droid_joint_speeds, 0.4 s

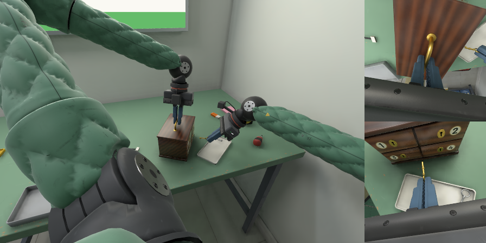R joints 84 -13 -89 86 -65 63 -52, 444 505 61, -53 40 -75, 59 80 0, 2. L joints 32 131 -48 133 125 -70 54, 332 590 133, -18 -20 -96, 76 -65 0, 7. Torso joints 535. Camera 99 88 494, 38 74 -55, 89 -46 0

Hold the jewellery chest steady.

[-0.01, 0.05, -0.04, 0.15, -0.05, -0.09, 0.10, 1.00, 0.00, 0.00, 0.01, 0.00, 0.00, 0.00, 0.00, 1.00, 0.000]
